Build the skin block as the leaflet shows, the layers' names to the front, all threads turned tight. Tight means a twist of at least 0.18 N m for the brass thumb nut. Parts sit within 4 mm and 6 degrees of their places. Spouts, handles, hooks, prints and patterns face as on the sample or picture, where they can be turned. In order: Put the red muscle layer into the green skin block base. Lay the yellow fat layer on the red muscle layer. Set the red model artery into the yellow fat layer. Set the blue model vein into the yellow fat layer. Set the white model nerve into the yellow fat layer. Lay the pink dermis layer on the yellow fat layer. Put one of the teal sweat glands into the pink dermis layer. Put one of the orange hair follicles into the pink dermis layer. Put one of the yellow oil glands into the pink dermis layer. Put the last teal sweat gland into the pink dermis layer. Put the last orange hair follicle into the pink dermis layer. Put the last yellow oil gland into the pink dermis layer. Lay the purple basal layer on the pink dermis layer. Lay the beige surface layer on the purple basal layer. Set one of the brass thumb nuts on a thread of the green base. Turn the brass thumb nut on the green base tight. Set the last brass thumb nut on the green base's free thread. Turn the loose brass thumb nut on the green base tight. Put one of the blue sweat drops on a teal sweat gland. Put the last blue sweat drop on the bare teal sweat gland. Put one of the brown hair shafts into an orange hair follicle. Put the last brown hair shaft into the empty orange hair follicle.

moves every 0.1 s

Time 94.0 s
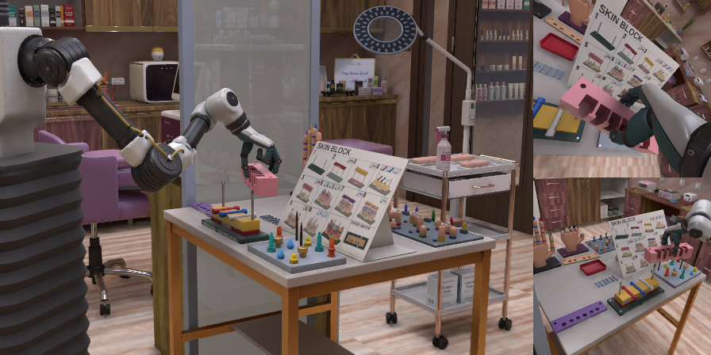C511 R493596758500600500597500524050t515513624i524578625m506578626r490543556l478542551e431579688

R475502544500490500500
R472503549500489500500
R472503550500489499500
R472503549500489499500
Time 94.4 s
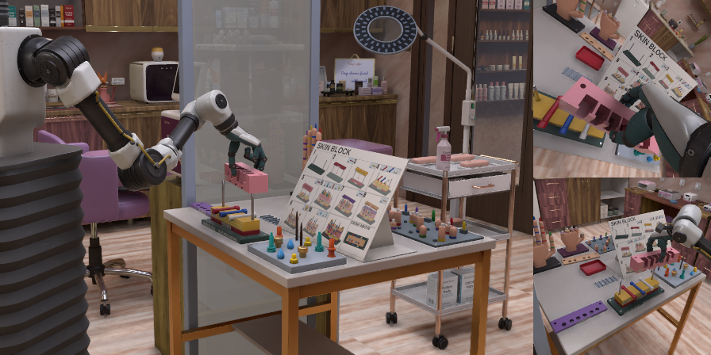C511 R483598777500600500593500538050t515513624i524578625m506578626r490543556l478542551e419584707

R474502545500489500500
R478501537501491500500
R484500527501494500500
R491499514500497500500
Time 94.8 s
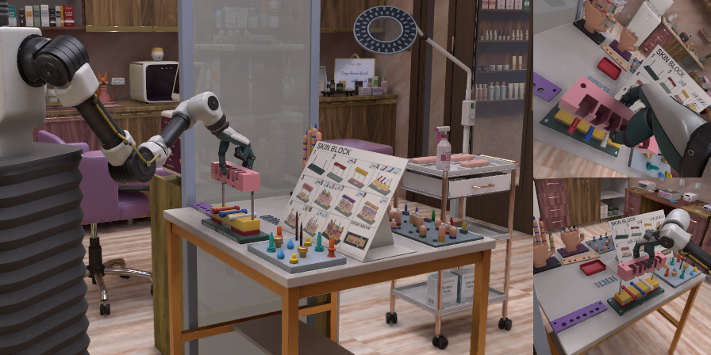C511 R476599791500600500588500548050t515513624i524578625m506578626r490543556l478542551e410584720

R496497505
hold
hold
hold
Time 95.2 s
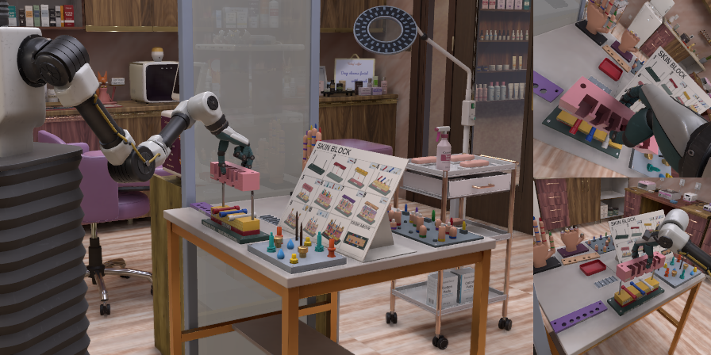C511 R475599792500600499588500548050t515513624i524578625m506578626r490543556l478542551e410583722

hold
hold
R499497499
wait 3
R498500499
R498503499500499500500
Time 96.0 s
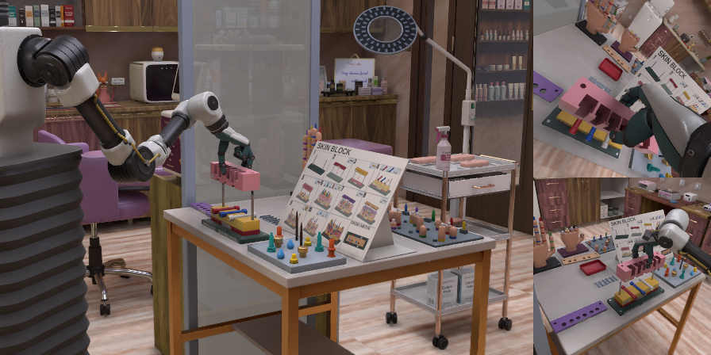C511 R476600792500600500588500548050t515513624i524578625m506578626r490543556l478542551e410584721

R498505499
R499503499
hold
R499498500
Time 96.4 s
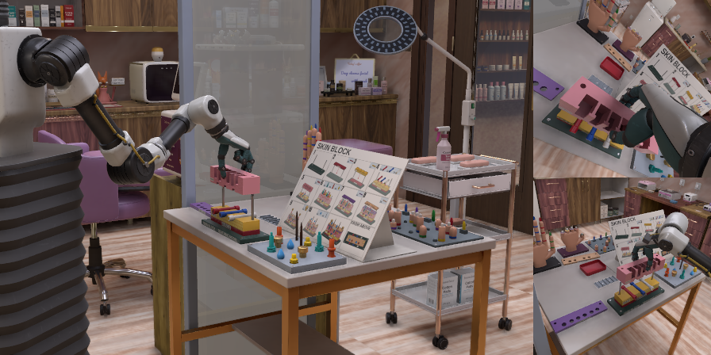C511 R475602791500600499587501549050t515513624i524578625m506578626r490543556l478542551e409584720

hold
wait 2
R498506500
R498515499
R498524499
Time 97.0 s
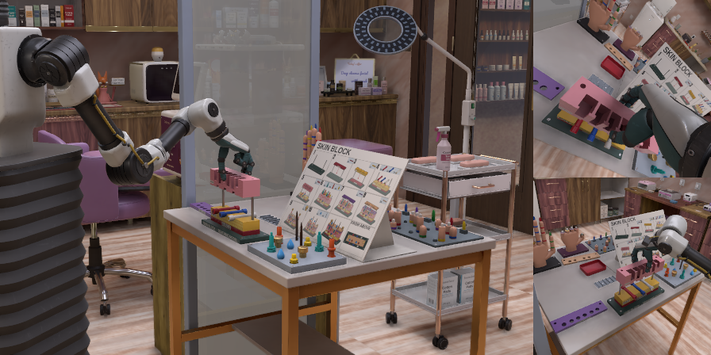C511 R475604792500600499587501549050t515513624i524578625m506578626r490543556l478542551e409585720

R499526499
R498529499
R498527500501500499500
R498522500
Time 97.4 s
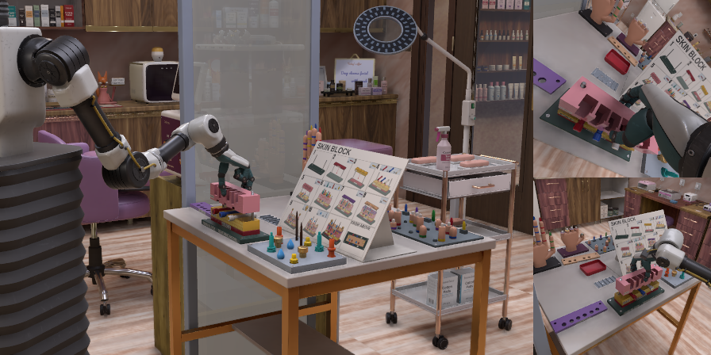C511 R475616791500600499587501549050t515513624i524578625m506578626r490543556l478542551e406587717

R499516500t501520497i499490499m500490497
R499508499t500507499i500497499m500496499
R499503499t500499500i500501500m500501500
R499499499t500497500i500503500m500503500
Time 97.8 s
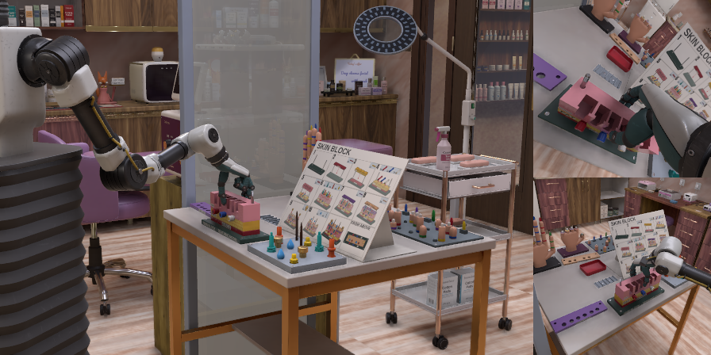C511 R475623792500600500587500549053t515511624i524579625m507579626r490543556l478542551e406588716

Rt500496500i500505500m500505500
Rt500493500i500509500m500509500r500500503l500498503
Rt500496500i500507500m500507500r500499504l500499503
Rt500499500i500503500m500504500r500498507l501498505
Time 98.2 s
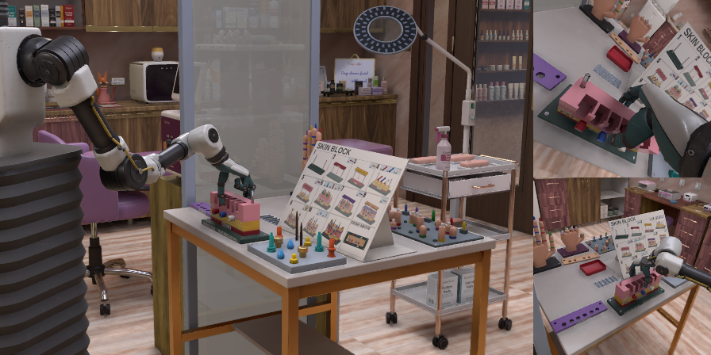C511 R476623791500600500587500549067t515505624i524587626m507587626r490542558l478541553e406588716

R498494500r500499504l501499502
R498487500r500501504l500500502
R498482500r500500502l501499503
R499480499r500500502
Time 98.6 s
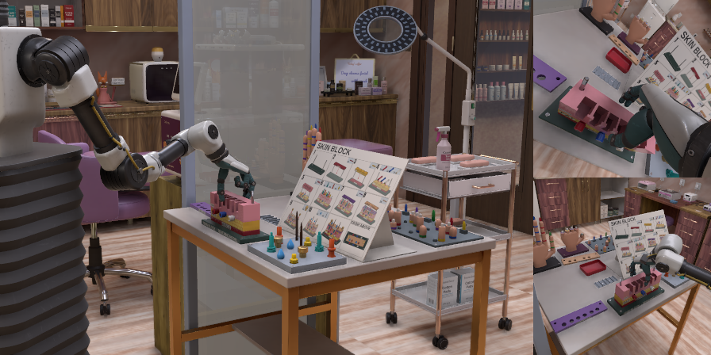C511 R475619792500600500587500549066t515506624i524587625m507588626r490542564l478540556e406587717

R499484499l501499503
Rr500499501
Rr500499501
R499498500r500499501
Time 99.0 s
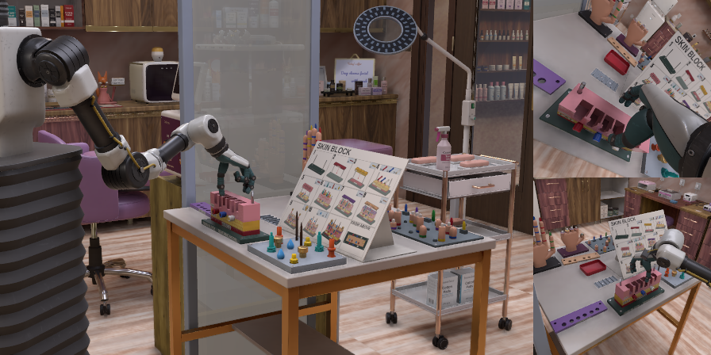C511 R475616791500600500587500549066t515506624i524587625m507588626r490540566l479539559e407587717

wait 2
Rt500498500i499503500m499494498
Rt500493501i496509501m498478490
Rt500487500i494515500m499464472
Rt500485499i493514498m500465460
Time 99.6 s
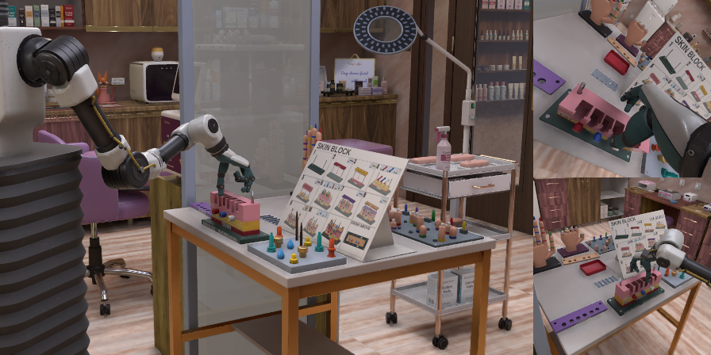C511 R475616791500600500587500549067t515498625i520597626m507564613r490540566l479539559e407587717

Rt500489498i498509498m499479464
Ri498505498m500492480
Ri497501499m501498493
Ri497501499m501500495
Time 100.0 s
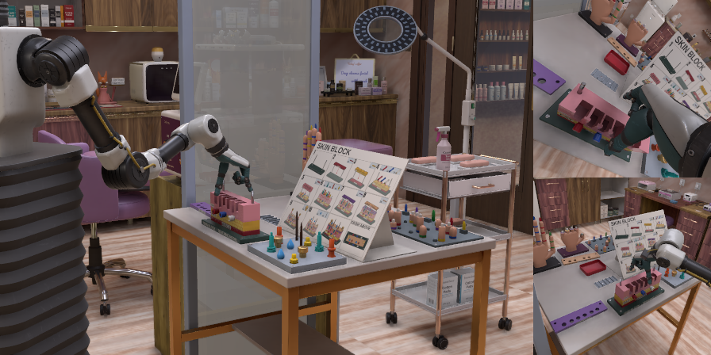C511 R475616791500600500587500549070t515488623i517603625m505544578r490540566l479539559e407587717

R499497499t500505501i498495500
R501490496t500512501i499488500
R506483491t500514501
R515485482t500513500i500494499
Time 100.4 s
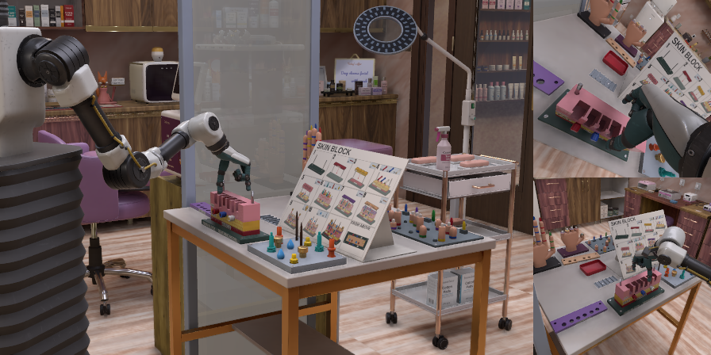C511 R476613790500600500587500549053t515499624i515590626m506544575r490540566l479539559e408587716

R524494472500499500500t500512500i500492499
R531501463t500513500i500488500
R535503458t500512500i500489500
R536503457500499500500t500511500i500488500
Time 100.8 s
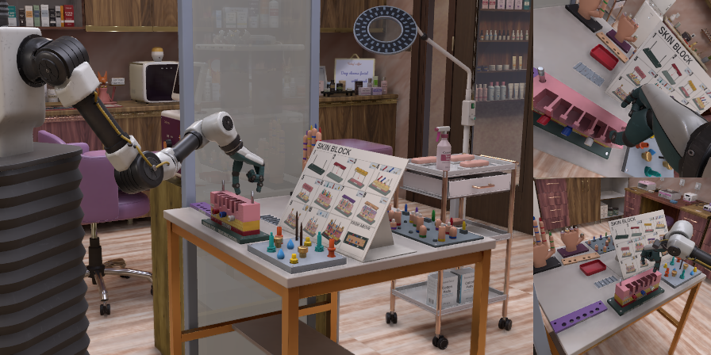C511 R488613777500600500587500550032t515514624i515579625m506544574r490540566l479539559e419586703

R536504458t500509500i500488500
R536503458500499500500t500508500i500492500
R535503458500499500500t500508500i500494500
R535503458t501503499i501494499
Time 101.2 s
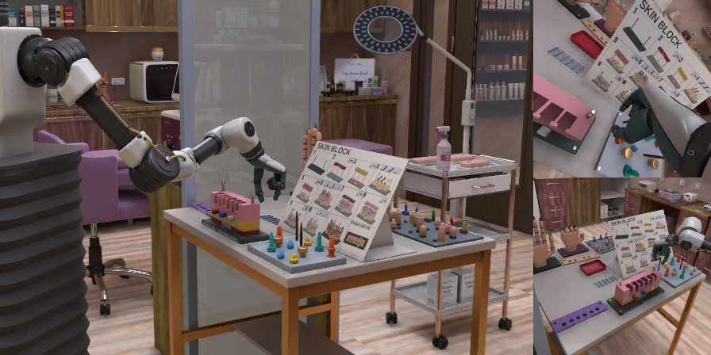C511 R503615760500600500586500551016t515524624i515568626m506544574r490540566l479539559e431579686

R536504458500499500500t501513497i502483496m500500497r500501498l500501498
R536503458t500503499i500496499m500500499r500500501l500501500
R536503458500499500500t500511497i501491497m500500498r500500499l500500499
R535503459t499496502i499509502m500500502r500500501l500500501
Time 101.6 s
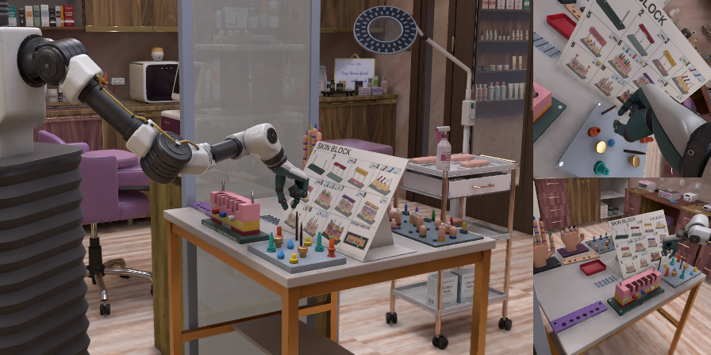C511 R518617743499600500585501552003t516533622i516558623m506544573r490540565l479540559e439570673

R536504459500499499500
R533505461r500500501l500500501
R528506466
R519511477
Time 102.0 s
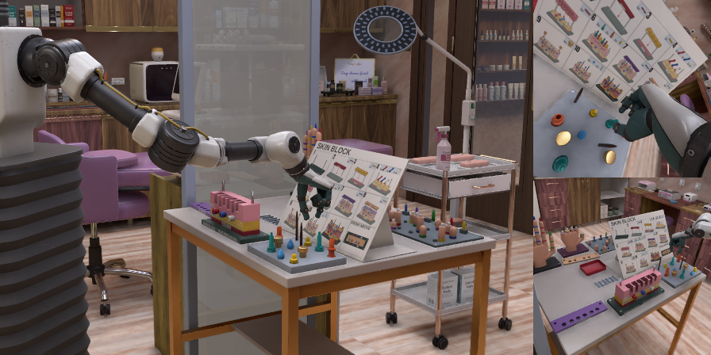C511 R531620727500600500585500553011t515529625i515565625m506544574r490540566l478539559e444562669

R509515489500499500500
R502512496
hold
hold
